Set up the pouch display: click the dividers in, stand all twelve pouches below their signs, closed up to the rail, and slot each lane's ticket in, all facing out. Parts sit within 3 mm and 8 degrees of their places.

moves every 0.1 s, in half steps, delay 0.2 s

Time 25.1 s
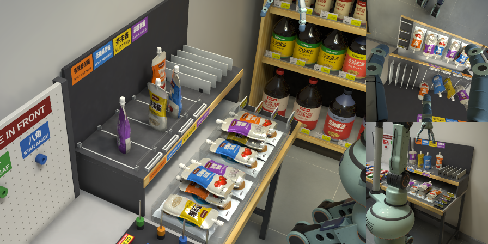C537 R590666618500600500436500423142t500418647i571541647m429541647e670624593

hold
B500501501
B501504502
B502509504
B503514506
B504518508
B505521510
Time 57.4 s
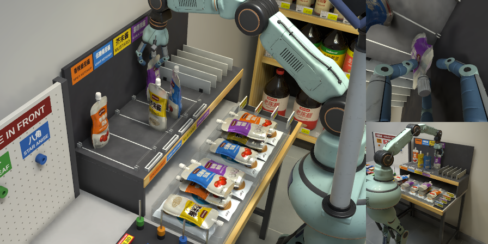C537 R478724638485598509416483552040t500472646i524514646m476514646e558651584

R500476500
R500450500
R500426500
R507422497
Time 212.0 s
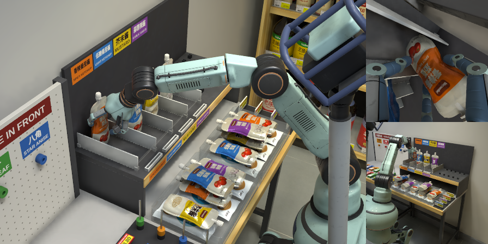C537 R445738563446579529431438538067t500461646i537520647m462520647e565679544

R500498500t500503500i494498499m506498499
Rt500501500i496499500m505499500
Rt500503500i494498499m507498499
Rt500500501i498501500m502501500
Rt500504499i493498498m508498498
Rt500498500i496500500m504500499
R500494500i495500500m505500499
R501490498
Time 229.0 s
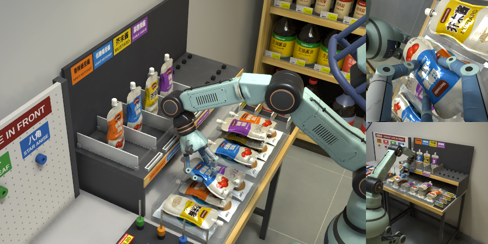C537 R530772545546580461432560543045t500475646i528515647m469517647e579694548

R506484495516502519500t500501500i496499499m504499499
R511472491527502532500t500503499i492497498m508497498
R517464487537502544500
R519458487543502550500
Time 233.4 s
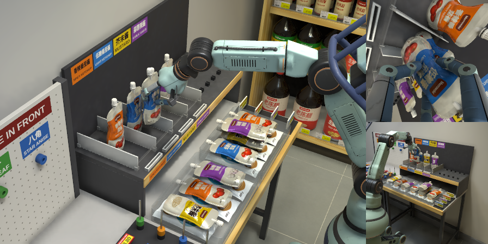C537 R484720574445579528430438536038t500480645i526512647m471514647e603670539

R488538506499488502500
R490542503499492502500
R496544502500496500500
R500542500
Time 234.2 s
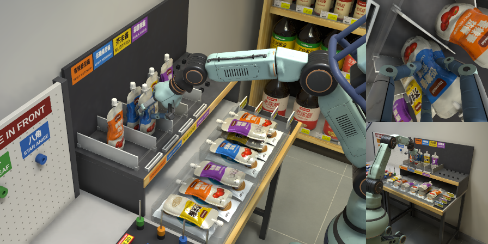C537 R480736575443579522427439529037t500480645i526512647m471514647e599673541

Rt500499500i494499498
R503506500t500492501i499501499m503501499
Rt500488502i502503500m501502500
R503504500t500488502i503503500m500502500
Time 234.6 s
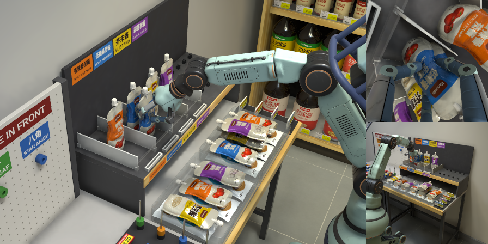C537 R480738575443579522427438529037t500481645i525513647m472514647e599673541

R501504498t500490501i503504500m499502500
R501504498t500495500i502503499
R501504498i501502499
hold
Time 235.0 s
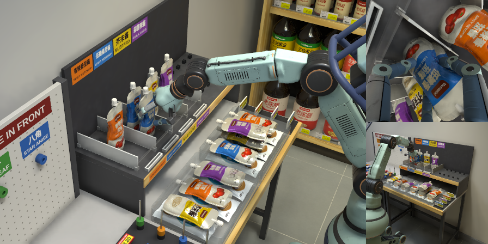C537 R481739575443579523427438529053t500467647i530517647m469518647e599673541

hold
Ri499499500m502498500
Rm503498499
Ri498499500
Ri498499500m503498499
Ri498498500m503498500
Ri498498500
Rm503498500
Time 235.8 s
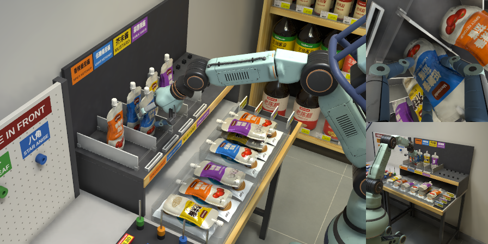C537 R481739575443579522427438529055t500465647i531518647m469518647e599673541

Ri498499500
Rm503497499
Ri497499500
hold
R500500500
R500496500
R500492500
R500490500500502500500
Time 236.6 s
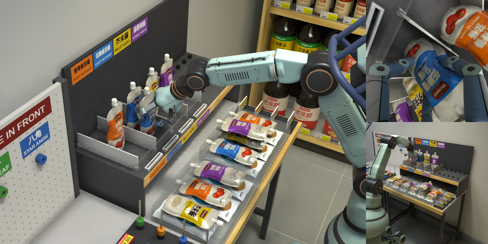C537 R481739575443579522427438529054t500465647i530518647m469517646e599673541

R498486499500506500500m504499500
R497484500500508500500i498500499m504500500
R499486502500510500500
R500490503502510501500m503502500
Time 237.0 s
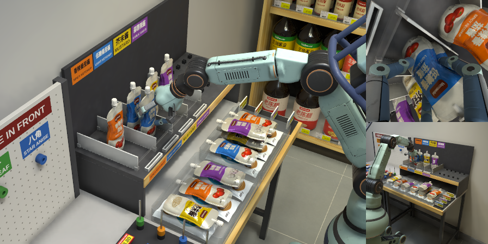C537 R481737575443579524427439530053t500465647i531516647m469516646e599673541

R500494500502508501500i497501499
R500496500500506500500
R500496500i497502499m502502499
R500498500500502500500
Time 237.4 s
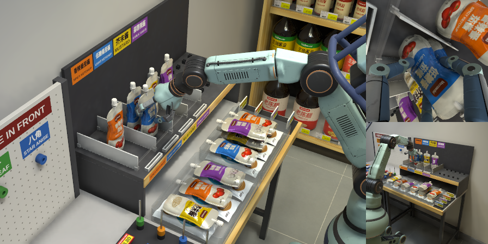C537 R481735575445579528430438535053t500465647i531516647m471516647e599673540

Rm501502499
hold
hold
hold
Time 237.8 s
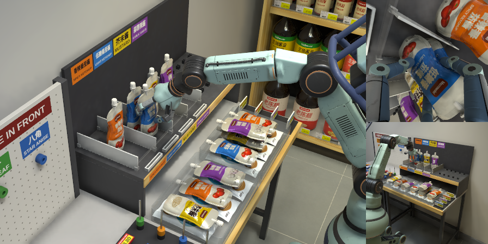C537 R481735576446579529430438537053t500465647i530517646m470518646e598673540

Ri497502500
hold
hold
Ri498501500m502500500
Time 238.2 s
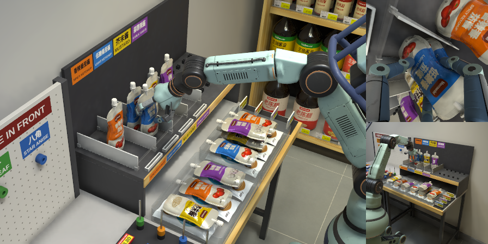C537 R481735576446579529430438537054t500465647i530518646m470518646e598673540

hold
Ri498500500
hold
hold
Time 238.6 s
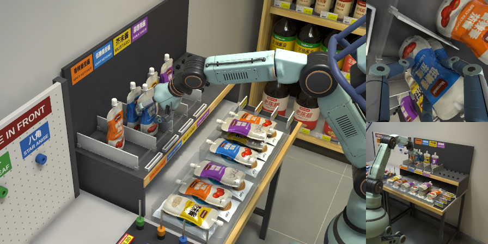C537 R481735576446579529430438537054t500465647i530518647m470518646e598673540

Ri497500499
hold
R498498499500498500500
R496498499500496500500
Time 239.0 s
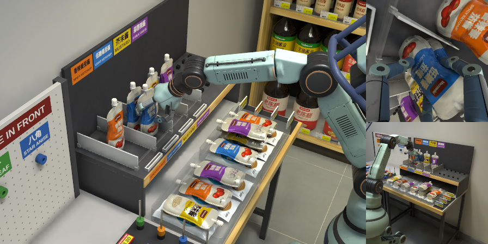C537 R481735576446579529430438537054t500465647i530518647m470518647e598673540

R493500500500494500500i498500499
R493504500500492500500
R493506500500492500500m501500500
R493508500500494500500
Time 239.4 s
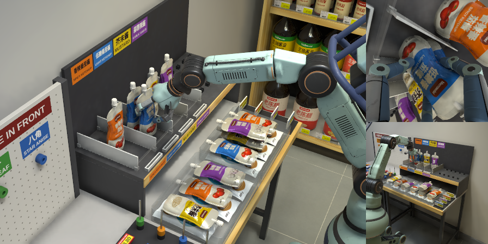C537 R479736575445579527429439534054t500465647i530517646m470518647e598674540

R496508499500496500500
R498508499
R500506500i498501500
Rm502500500
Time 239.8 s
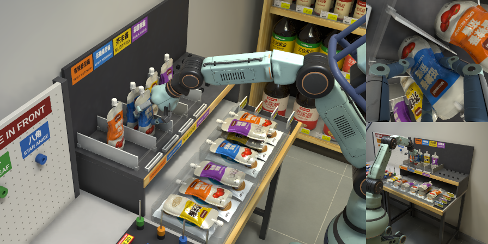C537 R478737575444579524428439531054t500465647i530517646m469517647e596675541

Rm502500500
Ri499500500
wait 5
Ri499499500
Rm502499499
hold
hold
hold
Ri499500500
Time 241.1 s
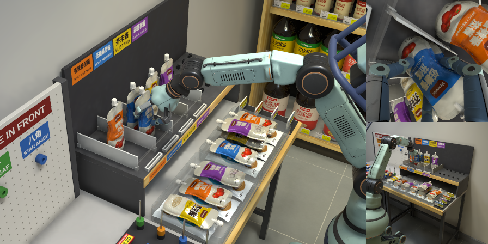C537 R478738575444579524428439531054t500465647i530518647m470518647e596675541

hold
R502498501m501500500
R503494500
R503488500500502500500
R506486499500506500500
R507484500502506501500i499500500m501500500
R508484499502506501500
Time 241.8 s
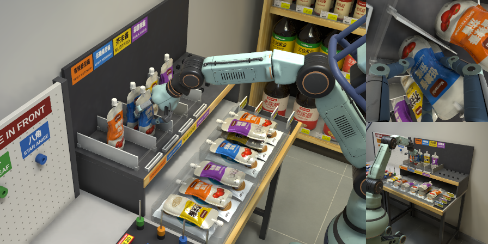C537 R479737575444579525428439532054t500465647i531517647m470517646e597674541

R508486499500506500500
R507492500500506500500
R504498501500504500500i497501499
hold
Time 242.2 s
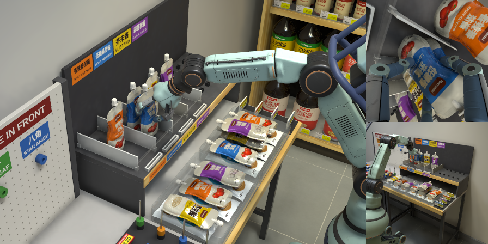C537 R480734575445579528429438535054t500465647i531517647m469517647e598673540

R501498498m502501500
hold
Ri498501500
hold
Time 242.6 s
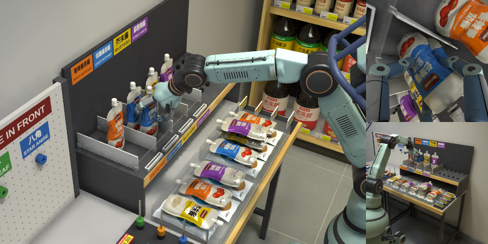C537 R481734575445579529430438536053t500465647i530517646m470517647e598673540

hold
Ri498501500
hold
hold
hold
Rm500501500
hold
hold
hold
Ri499501499m501500500
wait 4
R499498502500496500500
R498496503500492500500
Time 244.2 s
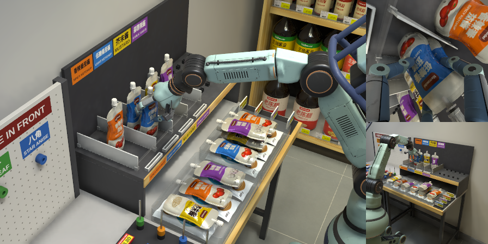C537 R481734575446579529430438536054t500465647i530518646m470518647e599673540

R495496504500488500500
R493494503500486500500
R494496505499486502500i498500500
R494498505499486502500
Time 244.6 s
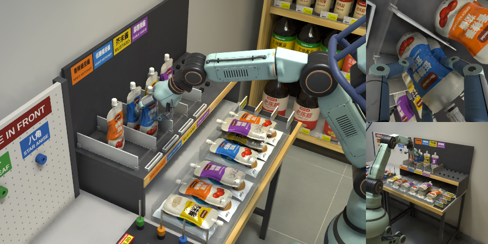C537 R480734576444579526428439532054t500465647i530518646m470518647e598673541

R495504504500490500500
R497510500
R500512500500498500500i499500500
R502512501
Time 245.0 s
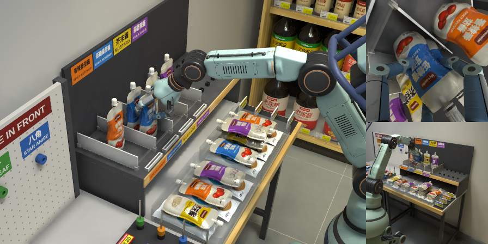C537 R478733576442579520425438526054t500465647i530518646m470518647e598674542

hold
Rm500499500
hold
Ri500499501
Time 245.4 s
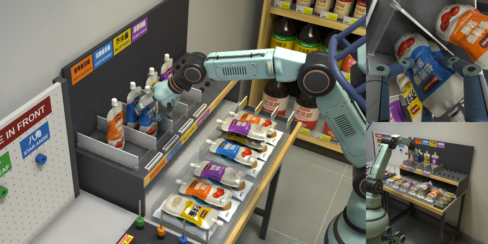C537 R479735576442579519425438525053t500465647i530518646m470518647e598674542

hold
hold
hold
hold
Ri500500499
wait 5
Rt500499500
R504502498t500501500i499499500m502499500
R525504493t500505499i494497499m506497499
R536506491m506497498
R524502495t500505499i494496498m506497498
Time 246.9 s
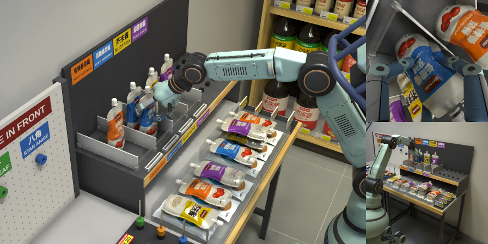C537 R480736576442579519425439525053t500465647i530517647m470517647e598674542

Ri495496499m505497499
R497500500t500503500i495497499
Ri495497499
R497498500t500503499i495497499m504498499
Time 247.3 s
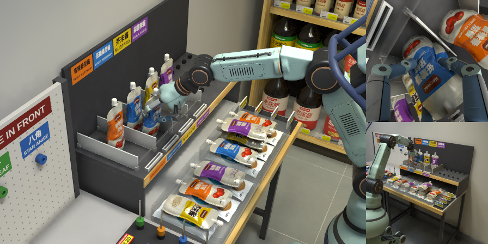C537 R484736575441579519425438525044t500470646i527516646m475515645e602671541

Rt500503499i495497499m504498499
Ri495497499
hold
Rt500502500i495497499m504498499
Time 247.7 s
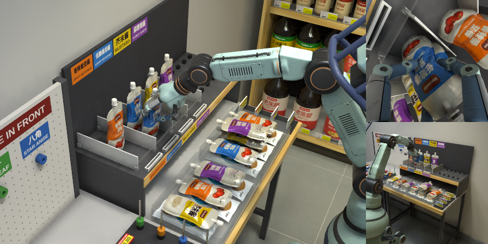C537 R483736575442579519425438525041t500472645i525515646m476514646e602671541

hold
Rt500502500
Rt500503499m504498499
hold
R500494500
R499488502500502500500i495497499
R496484502500506500500
R494482501500508500500
R491482499500510500500m505499499
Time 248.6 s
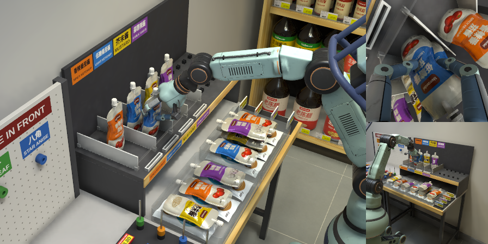C537 R483735575442579520425439525039t500473646i525514646m476512646e602671541

R490482500502514501500
R490488500502514501500
R492492501500512500500
R494496501500510500500
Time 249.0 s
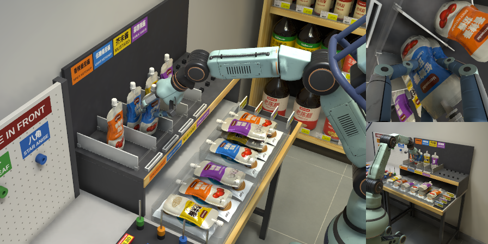C537 R481731576444579525428438531039t500473646i525513646m476512646e600672540

R496498499
R498498499500502500500
hold
hold
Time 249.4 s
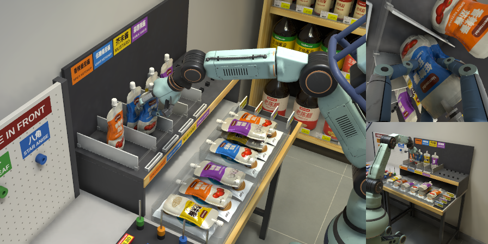C537 R480731576445579528430438536039t500473646i525513646m476512646e598673540

hold
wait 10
R501500498500496500500
R503500500500492500500
R504500501500486500500
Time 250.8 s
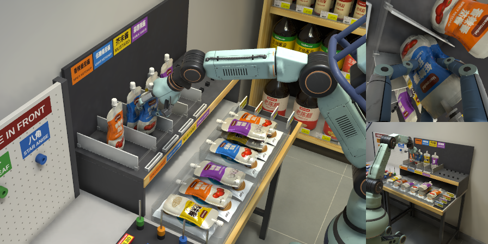C537 R480731576446579528430439536039t500473646i525513646m476512646e598673540

R504500501500482500500
R504502501500480500500
R504502501499478502500
R503504500499482502500
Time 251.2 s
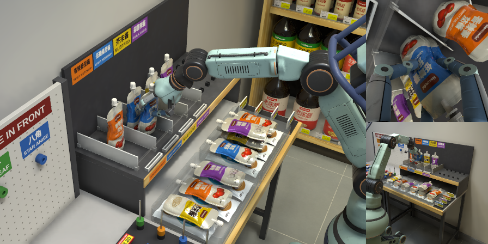C537 R480731576443579522426439528039t500473646i525513646m476512646e599673541

R502508501500488500500
R500514500
R501516498500498500500
R503514500
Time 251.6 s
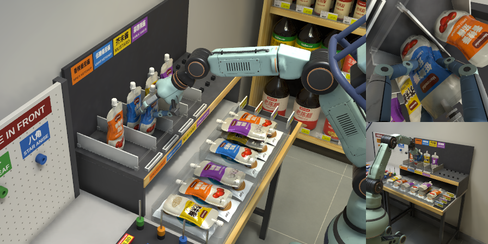C537 R480733576440579515424438520039t500473646i525513646m476512646e600672542

R502510501i494498499
R503508500t500502500i496499499m503499499
Rt500497501i500501500m499502500
R503504500t500494501i503502500m496503501
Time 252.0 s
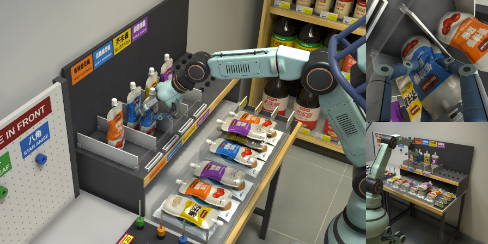C537 R481736576440579515424438519038t500474645i525513646m477513646e600672542

R503506500t500491501i505504500m494504501
Rt500492501i505503500m494503501
R503502500t500496500m495503500
Rt500499500i502501500
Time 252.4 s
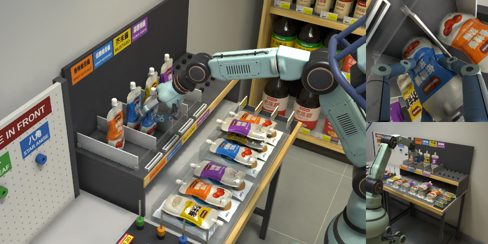C537 R481736575440579515424438519051t500467646i529517647m472517647e600672542

hold
Ri500500499
Ri499500499
Ri499499499m501499500
Ri498499500
Rm502499500
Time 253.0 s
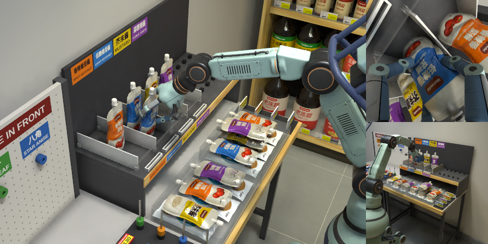C537 R482737575440579515424438519058t500465647i532519646m467519647e601672542

Ri498499500m502499500
hold
hold
Ri498499500m501499500
hold
Rm501499500
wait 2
R497502500t500496500i503501500m496502500
Rt500494500i505503500m494504500
R498502503t500494500i507504500m492505500
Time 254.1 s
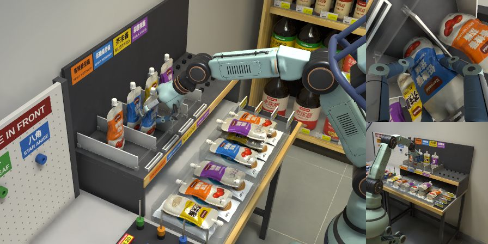C537 R482737575440579515424438519054t500465647i530518647m470517647e601672542

R498502503t500495500i507504500m494504500
Rt500495500i508504500m495503500
R499502502t500494500i507503500m496502500
R500502503t500495500i503502500m497502500
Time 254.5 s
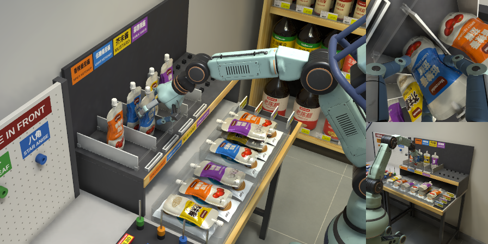C537 R481737576440579515424438519071t500458647i538522647m462522647e600672543

R503502502t500494500i503502500m495503500
hold
R503502500t500495500i504502500m495503500
R504504501t500496500i504502500
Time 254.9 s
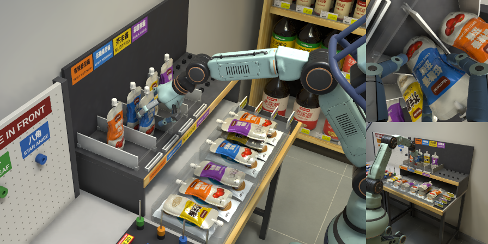C537 R481738576440579515424438519083t500451647i543525647m458524647e600672543

Rt500495500i505503500m495503500
R503502502t500496500
R503502502t500495500i504502500m496502500
R504502501t500497500
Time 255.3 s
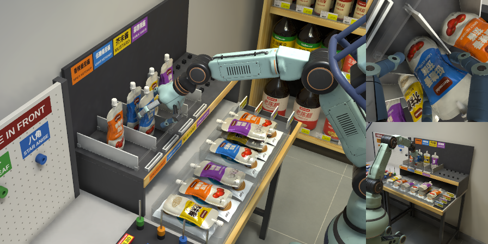C537 R482738576440579515424438519093t500445647i548527647m453527647e601672543

R506502499i502501500
R510502497499500494500
R518500496499500492500
R522496494498500489500
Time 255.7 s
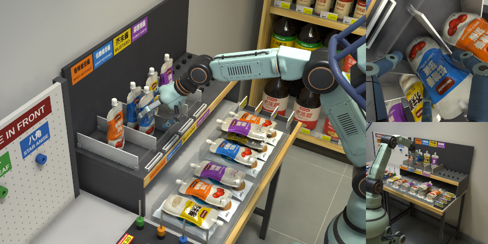C537 R483739576440579515423439519100t500442647i550529647m450529647e601672543

R525494493497500488500
R529490491495500489500
R533484492497500490500
R532484493499500492500
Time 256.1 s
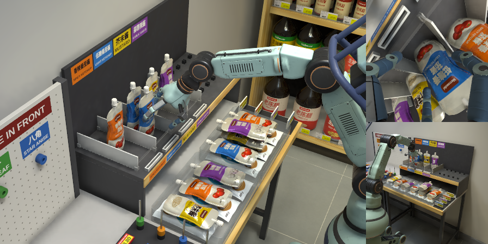C537 R488738575447584513419446520100t500442647i551529647m450529647e602671542

R524488495499500494500
R512494497
hold
hold
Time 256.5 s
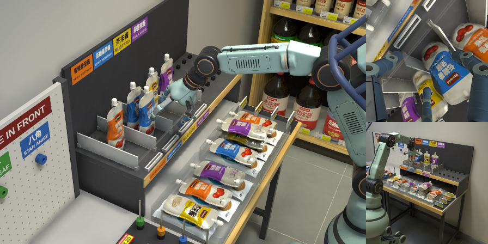C537 R494735574451586512416449521100t500442647i551529647m450529647e606668541

hold
R487504501502508504500
R472508502503516510500
R459514502505522514500
R456516503507526515500
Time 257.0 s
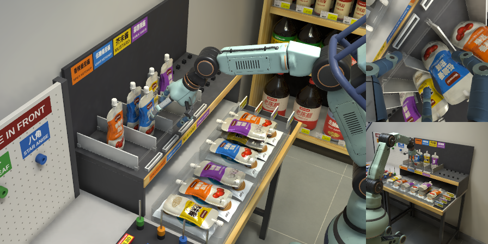C537 R493735574450585515418448524100t500442647i551529647m450529647e606668541

R464512501505522514500
R476508500503516510500t500502500
R487502501t500505500i495497500m505497500
R493500500t500505500i496498500m504498500
